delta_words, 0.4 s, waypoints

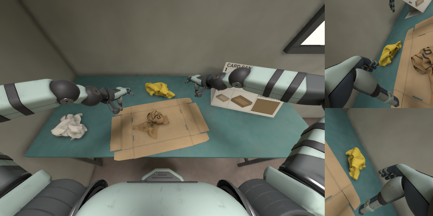R 166 450 450, -9 98 19, -43 -21 88, 81, tips 13 -10 103, 18 89 104, 3 90 105, -11 90 102. L -185 447 354, 6 99 13, -42 15 -89, 81, tips 13 10 103, 18 -89 104, 3 -89 105, -11 -90 102. Base. Head 0 55. Camera 1465, 0 82 57, 100 0 0

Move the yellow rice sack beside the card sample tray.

R left 37 down 25 away 30 tipaway 3 tipleft 1 close 2t500504501i500495501m500495500r500495500 L right 31 down 25 away 1 tipnear 1 close 2t500496501i500505501m500505500r500505500 B500500500
